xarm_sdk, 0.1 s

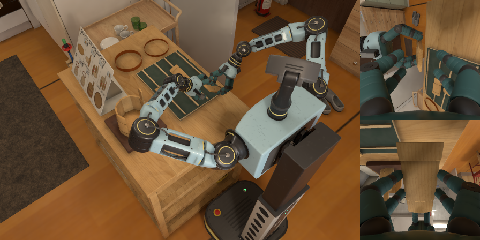R 425 -64 214, 0 68 -74, -100 0 0, 51, tips 19 -33 131, 19 34 131, -19 33 131, -19 -33 131. L 423 10 272, -1 -74 -67, 0 67 -74, 50, tips 19 33 131, 19 -33 131, -19 -33 131, -19 33 131. Base. Camera -257 608 1328, 48 -31 -82, -60 -80 -5
right.set_servo_cartesian([424.7, -63.8, 213.6, -180.0, 42.6, -90.2])
right.set_gripper_position(388)
right.move_thumb(18.7, -33.3, 130.6)
right.move_index(18.6, 33.9, 131.0)
right.move_middle(-18.6, 33.4, 130.9)
right.move_ring(-18.6, -33.0, 130.9)
left.set_servo_cartesian([422.6, 10.0, 271.5, -132.3, -0.5, 179.8])
left.set_gripper_position(380)
left.move_thumb(18.7, 33.1, 131.2)
left.move_index(18.6, -33.1, 130.9)
left.move_middle(-18.6, -33.1, 131.4)
left.move_ring(-18.6, 33.4, 131.0)
base.move(0.0, 0.0, 0.0)

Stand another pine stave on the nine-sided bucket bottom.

right.set_servo_cartesian([425.0, -64.0, 213.6, -180.0, 42.6, -90.2])
right.set_gripper_position(275)
right.move_thumb(18.7, -29.6, 130.2)
right.move_index(18.6, 27.2, 130.1)
right.move_middle(-18.6, 27.6, 130.0)
right.move_ring(-18.6, -26.5, 130.1)
left.set_servo_cartesian([423.5, -7.0, 255.7, -132.2, -0.1, 179.7])
left.set_gripper_position(318)
left.move_thumb(18.7, 28.2, 131.2)
left.move_index(18.6, -28.2, 130.9)
left.move_middle(-18.6, -28.2, 131.4)
left.move_ring(-18.6, 28.5, 131.0)
base.move(0.1, -0.2, 0.0)
